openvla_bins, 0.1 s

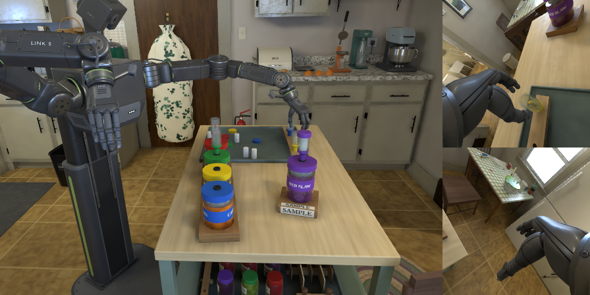R -242 -25 737, 3 92 39, 32 36 -87, 81, tips 13 -10 103, 18 89 104, 3 90 105, -11 90 102, -24 88 86. L 315 -86 1344, 2 92 40, -66 -29 69, 47, tips 12 -9 104, 20 -69 106, 5 -69 105, -8 -34 55, -18 -33 50. Base. Camera 1447, -2 -92 -39

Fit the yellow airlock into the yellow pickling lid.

128 128 128 128 128 128 255 128 128 128 128 128 128 128 128 128 128 128 128 128 128 128 127 128 128 128 128 128 150 128 128 128 128 128 128 128 128 128 128 128 128 128 128 128 128 128 128
